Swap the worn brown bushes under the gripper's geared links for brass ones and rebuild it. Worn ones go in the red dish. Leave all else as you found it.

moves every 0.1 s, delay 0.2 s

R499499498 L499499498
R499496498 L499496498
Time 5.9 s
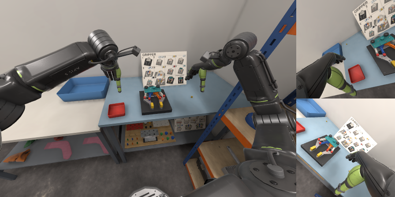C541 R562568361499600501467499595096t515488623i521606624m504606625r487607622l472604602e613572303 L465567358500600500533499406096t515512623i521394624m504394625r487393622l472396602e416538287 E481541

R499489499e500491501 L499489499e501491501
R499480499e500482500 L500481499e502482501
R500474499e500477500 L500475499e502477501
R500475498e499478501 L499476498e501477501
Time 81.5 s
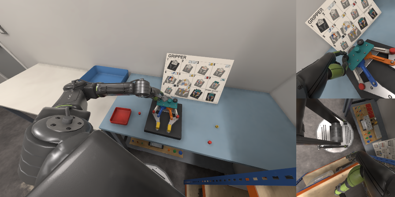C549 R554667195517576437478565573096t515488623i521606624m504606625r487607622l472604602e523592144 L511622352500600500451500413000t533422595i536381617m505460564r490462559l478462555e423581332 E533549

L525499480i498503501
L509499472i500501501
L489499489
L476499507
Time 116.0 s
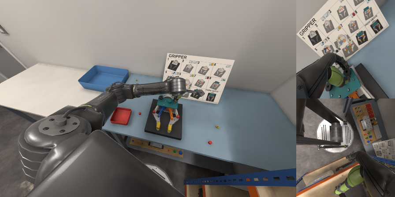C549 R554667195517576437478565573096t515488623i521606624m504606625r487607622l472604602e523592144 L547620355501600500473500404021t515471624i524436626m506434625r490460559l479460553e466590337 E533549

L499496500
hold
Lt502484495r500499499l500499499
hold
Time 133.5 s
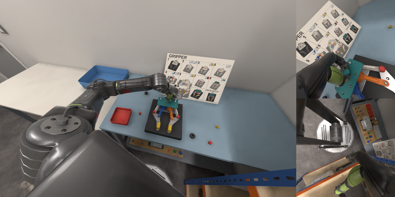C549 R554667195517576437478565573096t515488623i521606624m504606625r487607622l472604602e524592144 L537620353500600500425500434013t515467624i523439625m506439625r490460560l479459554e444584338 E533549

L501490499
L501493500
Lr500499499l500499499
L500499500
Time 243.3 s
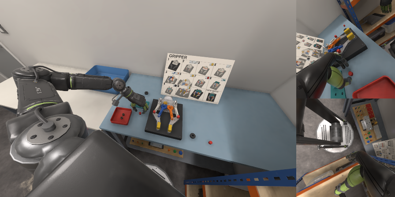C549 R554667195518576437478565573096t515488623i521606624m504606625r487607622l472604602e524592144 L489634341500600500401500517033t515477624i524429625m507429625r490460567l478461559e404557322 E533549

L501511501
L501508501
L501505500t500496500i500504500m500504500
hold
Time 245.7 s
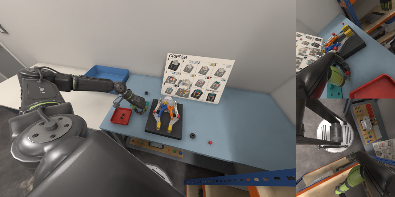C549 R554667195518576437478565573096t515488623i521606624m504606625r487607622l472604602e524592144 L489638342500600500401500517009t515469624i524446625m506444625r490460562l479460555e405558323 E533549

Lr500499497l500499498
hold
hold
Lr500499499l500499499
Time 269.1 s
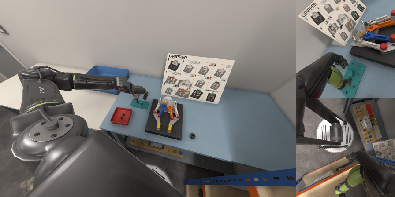C549 R554667195518576437478565573096t515488623i521606624m504606625r487607622l472604602e524592144 L491633363500600500425500434039t515480624i524426625m507426625r490459566l479461559e406559323 E533549

L501510500500501500500
L502506500t500495500i500505500m500505500
hold
Lt500496500i500505500m500505500
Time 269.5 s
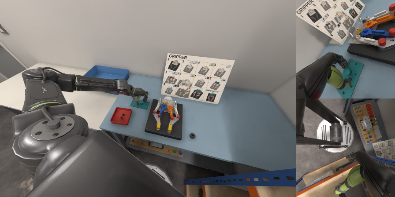C549 R554667195518576437478565573096t515488623i521606624m504606625r487607622l472604602e524592144 L491638363500600500424500435037t515479624i524427625m506428625r490459566l479461559e407560324 E533549

Lt500496500i500505500m500505500
Li500505500m500505500
Lt500496500i500505500m500505500
Lt500496500i500505500m500506500
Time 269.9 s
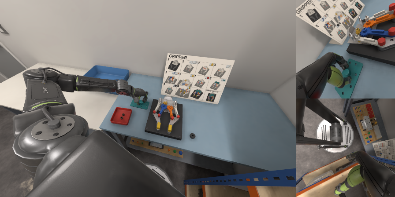C549 R554667195518576437478565573096t515488623i521606624m504606625r487607622l472604602e524592144 L491638363500600500424500435025t515474624i524434626m506434626r490459566l479461559e407560324 E533549

Lt500496500i500505500m500506500
Lt500496500i500506500m500503500
Lt500501500i500506500m500500499
Lt500496499i500502499m500504498
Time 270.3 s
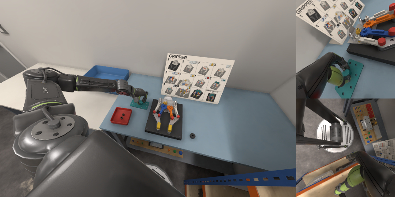C549 R554667195518576437478565573096t515488623i521606624m504606625r487607622l472604602e524592144 L491638363500600500424500435017t515471625i524440626m507439626r490459566l479461559e407560324 E533549

Lt501487497i499505498m499508497r500500498l500500499
Lt502482495i499506497m499509497r500500497l501500497
hold
Lt501483495i498507498r500500497l501500497
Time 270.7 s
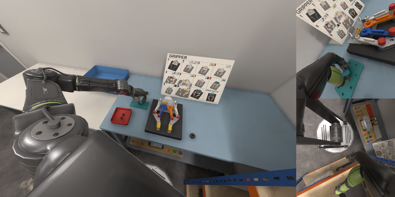C549 R554667195518576437478565573096t515488623i521606624m504606625r487607622l472604602e524592144 L491638363500600500424500435014t515470625i524442625m506441625r490459565l479461559e407560324 E533549

L501497500m500509497r500500497
L501495500t501484495l500500498
L501491500i499507497m500509496r499500497l500500498
L501489500
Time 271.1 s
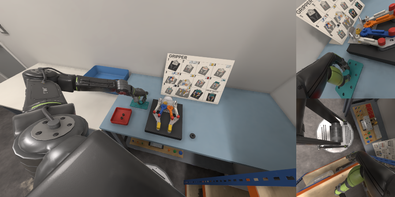C549 R554667195518576437478565573096t515488623i521606624m504606625r487607622l472604602e524592144 L490637363500600500424500435013t515470624i523442626m506440626r491460561l480461555e407560324 E533549

L501492500r500499497l500499498
Lt501482494i498508497m499510495
Lt502480493m499511495r500499498
Lt502478492i498509496m499512494r500499499l500499499
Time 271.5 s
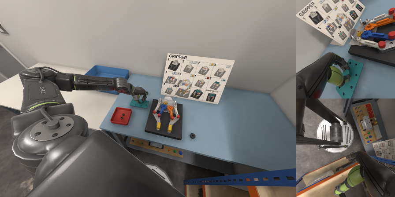C549 R554667195518576437478565573096t515488623i521606624m504606625r487607622l472604602e524592144 L490634363500600500424500435013t515470624i524442625m506441626r490459558l479460553e406559324 E533549

hold
Li498510497r499499499l500499499
L502495500r499499499l500499499
L502489500
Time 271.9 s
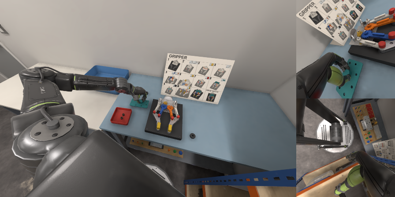C549 R554667195518576437478565573096t515488623i521606624m504606625r487607622l472604602e524592144 L490634363500600500424500435013t516469624i524442625m506441626r490458557l478459551e406559323 E533549

L502480500
L502472499
L508465498
L518461497
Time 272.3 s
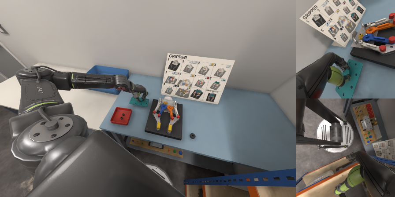C549 R554667195518576437478565573096t515488623i521606624m504606625r487607622l472604602e524592144 L491626363500600500424500435013t516469624i524442626m506441626r490457556l478458551e404557322 E533549

L531467495e515496516
L543481492500501500500
L550493491t500479493i498510496
L552499490500501500500
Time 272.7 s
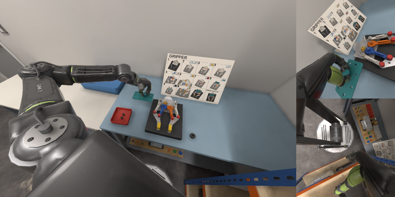C549 R554667195518576437478565573096t515488623i521606624m504606625r487607622l472604602e524592144 L500614361500600500424500436013t516469624i524442626m506441626r490457556l478458551e408556326 E533549

L550500490500501500500
L546500490500501500500
L542499491e541502517
L536500492
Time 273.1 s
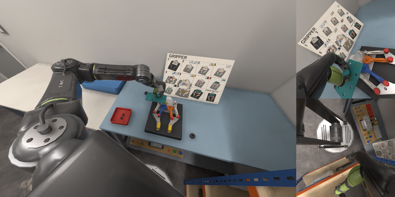C549 R554667195518576437478565573096t515488623i521606624m504606625r487607622l472604602e524592144 L521613357500600500423500437013t515469624i524443625m506441626r490457556l478458551e425559337 E533549

L528501494
L520503495
L513504497500501500500
L506503499
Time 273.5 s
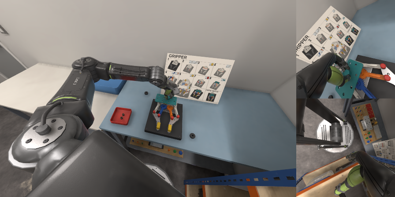C549 R554667195517576437478565573096t515488623i521606624m504606625r487607622l472604602e524592144 L535614354500600500422500437013t515469624i524443625m506441626r490457556l478458551e440560343 E533549

L502501500
hold
hold
L500501499500498500500
L500503499500497500500
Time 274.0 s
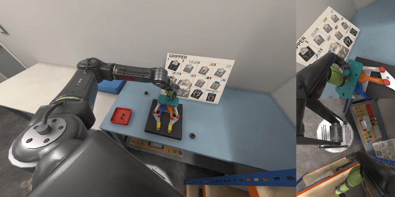C549 R554667195517576437478565573096t515488623i521606624m504606625r487607622l472604602e524592144 L538615353500600500422500438013t515469624i524443625m506441626r490457556l478458551e443561344 E533549

L500503499500498500500
L500503500
L501502500
L501502500
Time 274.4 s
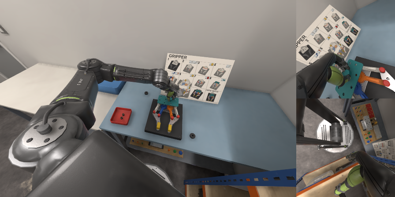C549 R554667195517576437478565573096t515488623i521606624m504606625r487607622l472604602e524592144 L538616353500600500424500436013t515469624i524443625m506441626r490457556l478458551e444562344 E533549

L500502499
L500502499
hold
hold
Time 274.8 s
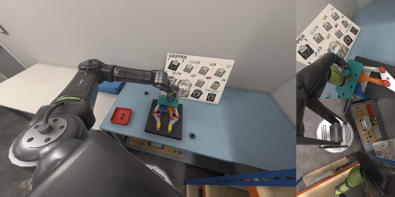C549 R554667195517576437478565573096t515488623i521606624m504606625r487607622l472604602e524592144 L538618353500600500424500435013t515469624i524443625m506441626r490457556l478458551e444563344 E533549

hold
L501501500
L501503500
L500504500
L500504500
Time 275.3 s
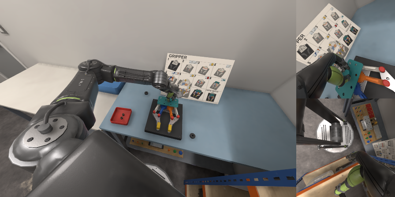C549 R554667195517576437478565573096t515488623i521606624m504606625r487607622l472604602e524592144 L538618353500600500424500435013t515469624i524443625m506441626r490457556l478458551e444563344 E533549

L500503500
L501502499
hold
hold
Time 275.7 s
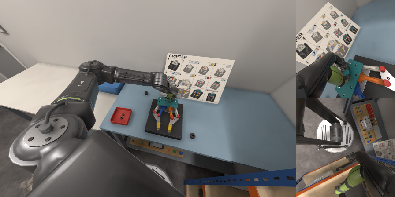C549 R554667195517576437478565573096t515488623i521606624m504606625r487607622l472604602e524592144 L538620353500600500424500435013t515469624i524443625m506441626r490457556l478458551e444564343 E533549

hold
L500500500
L500502500
L500502500
L500501500t500483495i499507498m500509496
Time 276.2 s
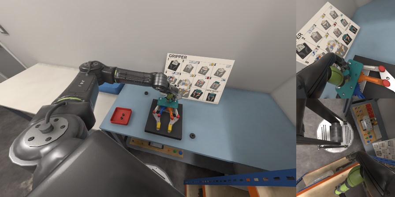C549 R554667195517576437478565573096t515488623i521606624m504606625r487607622l472604602e524592144 L538621353500600500424500435013t515469624i524443625m506441626r490457556l478458551e444565343 E533549

L501501500t500494499i500502499m500503499
Lt500501500i500499500m500499500
Lt500502500i500496500m500496500
Lt500504499i500495500m500495500
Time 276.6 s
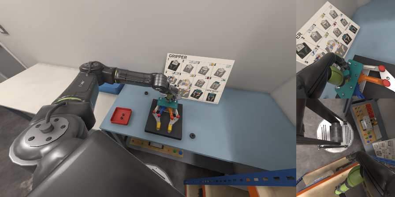C549 R554667195517576437478565573096t515488623i521606624m504606625r487607622l472604602e524592144 L538622353500600500424500435015t515471625i524442625m506440626r490457556l478458551e444565344 E533549

L500500500t500509499i500487500m500488500r500500503l500502504
Lt500507500i500490500m500491500r500501504l500501503
Lt500502500r500502507l501502506
Lm501500500r500501504l501500503
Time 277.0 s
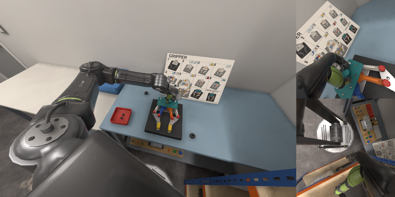C549 R554667195517576437478565573096t515488623i521606624m504606625r487607622l472604602e524592144 L538622353500600500424500435031t515478624i524432625m506431626r490458558l478460553e444565343 E533549

L500499499r500499503l500500503
L499498498r500500502l500500502
L500492498r500500502
L503486496t500505500i500494500m500494500
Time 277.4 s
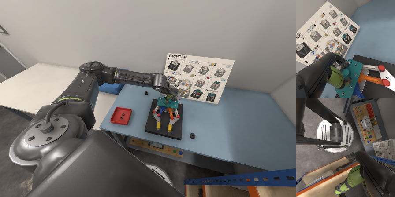C549 R554667195517576437478565573096t515488623i521606624m504606625r487607622l472604602e524592144 L538622353500600500424500435033t515478624i524429625m507429625r490458564l478460558e444565343 E533549

L509485486500503500500r500501501l501500501
L515489474500506500500e515496503
L522494462500508500500r500501501e524498504
L527497454500509500500e531502504
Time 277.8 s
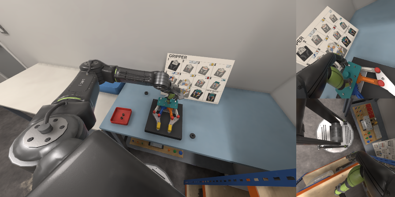C549 R554667195518576437478565573096t515488623i521606624m504606625r487607622l472604602e524592144 L541617347500600500421500439043t515482624i524424625m507424626r490460565l479461559e447563344 E533549

L529499450500509500500e538506502
L529500450500510500500e540506500
L528500451500510500500e542503498
L527501452500509500500
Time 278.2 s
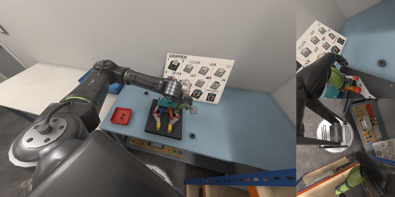C549 R554667195517576437478565573096t515488623i521606624m504606625r487607622l472604602e524592144 L552616329500600500414500449044t515483624i524423625m507423626r490460566l479461559e458564345 E533549

L524510458500508500500
L520521466499507500500
L513528478500505500500
L506530490
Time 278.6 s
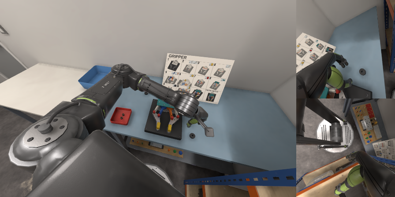C549 R554667195517576437478565573096t515488623i521606624m504606625r487607622l472604602e523592144 L563619310500600500408500461044t515483624i524423625m507423626r490460566l479461559e475567344 E533549

L502526496500501499500
L500519499
L499511500e499504499
L499505500
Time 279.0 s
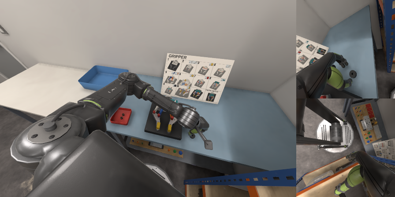C549 R554667195517576437478565573096t515488623i521606624m504606625r487607622l472604602e523592144 L565632305500600500407500464044t515483624i524423625m507423626r490460566l479461559e480577340 E533549

hold
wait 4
L499500501
hold
hold
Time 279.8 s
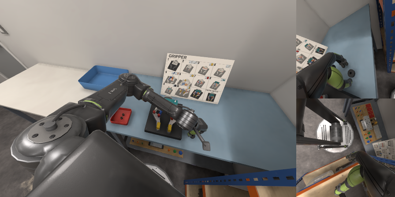C549 R554667195517576437478565573096t515488623i521606624m504606625r487607622l472604602e523592144 L565633305500600500407500464044t515483624i524423625m507423626r490460566l479461559e480577340 E533549

hold
L500505499
L500511497
L500512498
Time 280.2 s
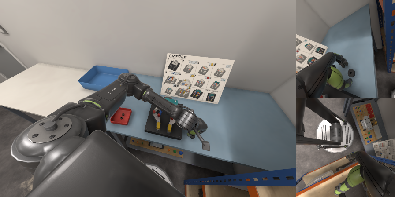C549 R554667195517576437478565573096t515488623i521606624m504606625r487607622l472604602e524592144 L565634305500600500407500464044t515483624i524423625m507423626r490460566l479461559e480577340 E533549

L500510499
L500506500
L500504500t500495500i500505500m500506500
hold
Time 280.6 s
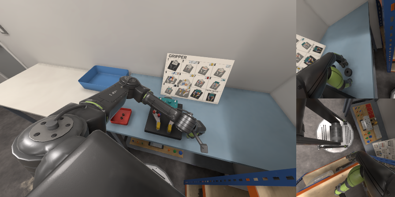C549 R554667195517576437478565573096t515488623i521606624m504606625r487607622l472604602e523592144 L565639305500600500407500464044t515483624i524423625m507423626r490460566l479461559e480580339 E533549

Li500505500m500506500
Lt500496500i500505500m500506500
Li500505500m500506500
Lt500497500i500505500m500506500
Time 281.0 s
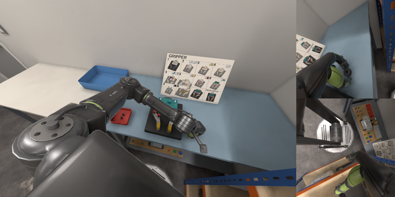C549 R554667195517576437478565573096t515488623i521606624m504606625r487607622l472604602e523592144 L565640305500600500407500464032t515477624i524430625m507431626r490460566l479461559e480581339 E533549

Lt500496500i500505500m500506500
Lt500501500i500505500m500501499
Li500505500
Li500505500
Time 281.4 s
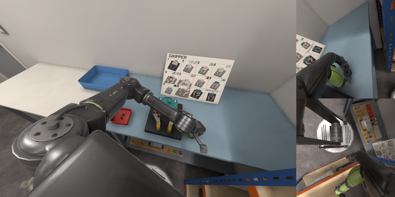C549 R554667195517576437478565573096t515488623i521606624m504606625r487607622l472604602e523592144 L565640305500600500407500464025t515475624i524436625m507436626r490460566l479461559e480581339 E533549

Lt501495499i499501499m500502499
Lt501489498i499502499m499505499r500499498l500500499
Lr500500497l500500497
L499498500t501490498i499504499r500500497
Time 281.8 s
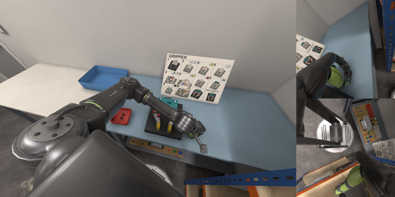C549 R554667195517576437478565573096t515488623i521606624m504606625r487607622l472604602e523592144 L565640305500600500407500464024t515476624i524438625m507437625r490460566l479461559e480580339 E533549

L499495500t501489498i499505498m500505498r500500497l501499498
L500491501i499506498m500506498r500500497l501499498
L500489501t500488497r500500497l501499498
Lm500507498r500500497l500500498
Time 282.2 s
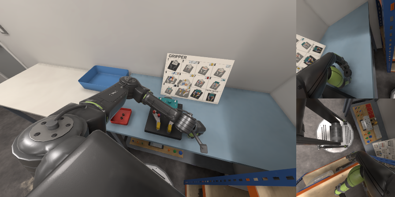C549 R554667195517576437478565573096t515488623i521606624m504606625r487607622l472604602e524592144 L565638305500600500407500464022t515475624i523438625m506437625r490460561l479460556e480580339 E533549

L500497500r500499497l500500498
hold
Lr500499498l500499498
L500498501
